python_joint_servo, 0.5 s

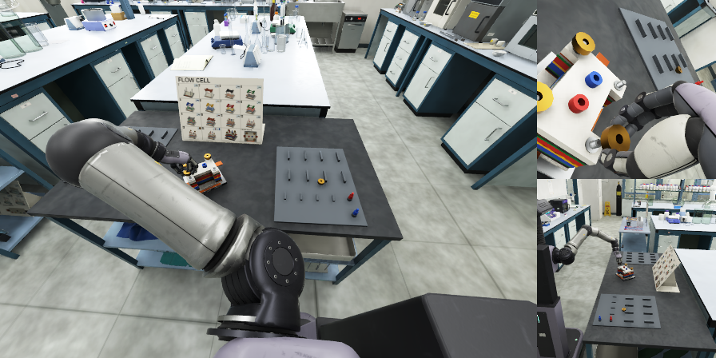R joints 123 15 -42 74 -7 -69 117, 380 -513 122, 0 0 -100, -90 -44 0, 19, tips 11 24 104, 20 56 105, 5 56 105, -9 36 47. Torso joints 715. Base. Head -86 49. Camera 57 -80 605, 5 -66 -75, -100 -7 0
arm.servo_j([2.153, 0.267, -0.741, 1.285, -0.123, -1.209, 2.037])
arm.gripper.move(0.019)
arm.move_thumb(0.011, 0.024, 0.104)
arm.move_index(0.020, 0.056, 0.105)
arm.move_middle(0.005, 0.056, 0.105)
arm.move_ring(-0.009, 0.036, 0.047)
torso.move(0.715)
base.move(0.000, 0.000, 0.000)
head.move(-1.499, 0.852)

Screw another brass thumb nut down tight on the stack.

arm.servo_j([2.138, 0.276, -0.737, 1.275, -0.121, -1.202, 2.039])
arm.gripper.move(0.004)
arm.move_thumb(0.013, 0.037, 0.100)
arm.move_index(0.019, 0.050, 0.103)
arm.move_middle(0.005, 0.047, 0.102)
arm.move_ring(-0.009, 0.035, 0.047)
head.move(-1.498, 0.851)
